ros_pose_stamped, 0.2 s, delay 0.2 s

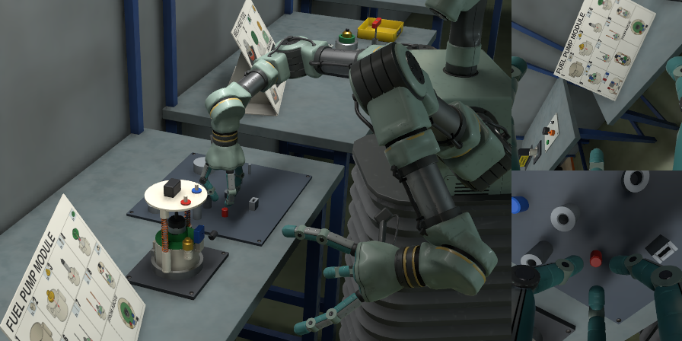R 472 -281 53, -1 0 -100, -96 28 1, 32, tips 0 -24 147, 20 12 146, -21 12 146. L 387 480 331, 82 -43 -37, -56 -72 -41, 142, tips 0 82 147, 71 -41 147, -71 -41 147. Base. Camera 575 1544 1062, -9 -89 -46, -100 9 2
right_pose: {position: {x: 0.4723, y: -0.2809, z: 0.0532}, orientation: {x: 0.602, y: -0.799, z: -0.001, w: 0.003}}
right_gripper: {position: 0.0317}
right_thumb: {thumb_x: 0.0000, thumb_y: -0.0243, thumb_z: 0.1470}
right_index: {index_x: 0.0205, index_y: 0.0117, index_z: 0.1464}
right_middle: {middle_x: -0.0205, middle_y: 0.0118, middle_z: 0.1463}
left_pose: {position: {x: 0.3874, y: 0.4798, z: 0.3314}, orientation: {x: 0.738, y: -0.374, z: 0.562, w: 0.009}}
left_gripper: {position: 0.1421}
left_thumb: {thumb_x: 0.0000, thumb_y: 0.0820, thumb_z: 0.1466}
left_index: {index_x: 0.0711, index_y: -0.0411, index_z: 0.1465}
left_middle: {middle_x: -0.0711, middle_y: -0.0411, middle_z: 0.1465}
base: {forward: 0.0000, left: 0.0000, turn_left: 0.000}

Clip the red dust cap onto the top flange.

right_pose: {position: {x: 0.4729, y: -0.2804, z: 0.0384}, orientation: {x: 0.602, y: -0.799, z: -0.001, w: 0.001}}
right_gripper: {position: 0.0320}
right_thumb: {thumb_x: 0.0000, thumb_y: -0.0245, thumb_z: 0.1470}
right_index: {index_x: 0.0203, index_y: 0.0121, index_z: 0.1469}
right_middle: {middle_x: -0.0205, middle_y: 0.0116, middle_z: 0.1467}
left_pose: {position: {x: 0.3872, y: 0.4798, z: 0.3314}, orientation: {x: 0.738, y: -0.374, z: 0.561, w: 0.009}}
base: {forward: 0.0000, left: 0.0002, turn_left: 0.000}
